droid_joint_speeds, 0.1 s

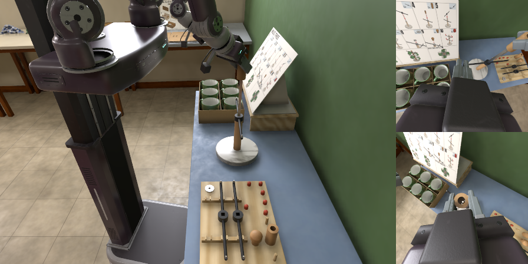R joints -35 15 49 100 -27 -30 10, 403 113 370, 41 56 -72, 80 -59 0, 31. L joints 56 16 50 135 -51 -63 -21, 311 286 369, 77 -9 -63, -11 -99 1, 4. Torso joints 927. Base. Camera 446 -699 686, -20 79 -58, 97 22 -4

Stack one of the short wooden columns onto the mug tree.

[0.00, 0.35, 0.20, -0.29, 0.19, -0.23, -0.22, 0.81, -0.01, 0.00, -0.01, 0.00, 0.01, 0.01, 0.01, 0.93, -0.001, 0.000, 0.000, 0.00]
